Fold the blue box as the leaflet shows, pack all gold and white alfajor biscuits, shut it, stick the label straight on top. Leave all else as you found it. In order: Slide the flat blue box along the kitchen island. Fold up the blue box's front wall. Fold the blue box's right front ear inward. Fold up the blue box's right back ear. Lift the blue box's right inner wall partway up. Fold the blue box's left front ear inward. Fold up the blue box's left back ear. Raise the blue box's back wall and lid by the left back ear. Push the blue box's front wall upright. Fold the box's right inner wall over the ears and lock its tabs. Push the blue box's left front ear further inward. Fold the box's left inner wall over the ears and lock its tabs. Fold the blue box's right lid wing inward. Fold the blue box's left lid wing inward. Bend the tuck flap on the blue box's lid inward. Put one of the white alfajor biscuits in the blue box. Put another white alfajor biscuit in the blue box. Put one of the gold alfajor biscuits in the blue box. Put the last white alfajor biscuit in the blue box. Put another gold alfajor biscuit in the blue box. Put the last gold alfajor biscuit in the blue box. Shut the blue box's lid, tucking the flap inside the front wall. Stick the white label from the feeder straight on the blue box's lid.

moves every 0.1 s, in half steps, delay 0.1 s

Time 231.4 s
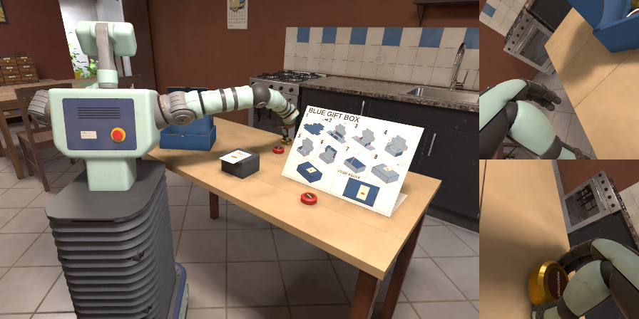C524 R564632609517598504497497600051t513507605i518571606m503570605e520557531 L360606620494599509440504420075t513504604i518417605m503417605e285589569

hold
Rt501517498i500489499m500493499
Rt501517498
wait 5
R496494498
hold
hold
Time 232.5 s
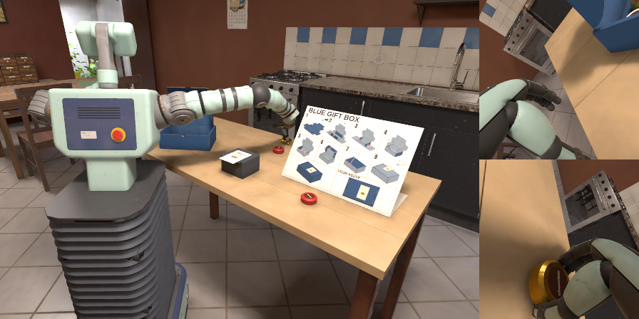C524 R564632609517598504497497600049t513508604i518571605m503569605e520557531 L360606620494599509440504420075t513504604i518417605m503417605e285589569

hold
R497476497 L481488479500506500500
R495454498e502486490 L462480462500510500500
R485434494e501472478 L453478453500510500500
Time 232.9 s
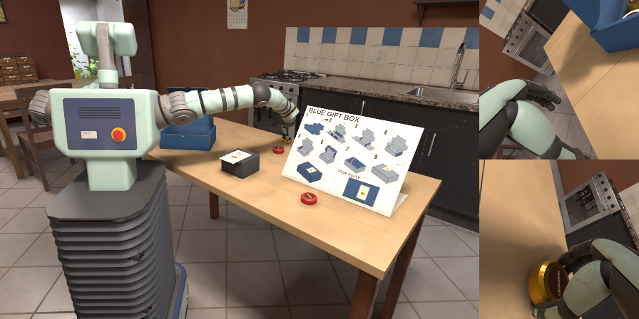C524 R564629609517598504497496600049t513508604i518571605m503569605e520556531 L358604617494599510438504422075t513504604i518417605m503417605e283588567

R470426489500496500500 L453478453500512500500e458490462
R444438484501492503500 L455478454500512500500e459490460
R420456478500488504500 L457480455497512501500e459484460
R410462476498486504500 L456478456497512501500
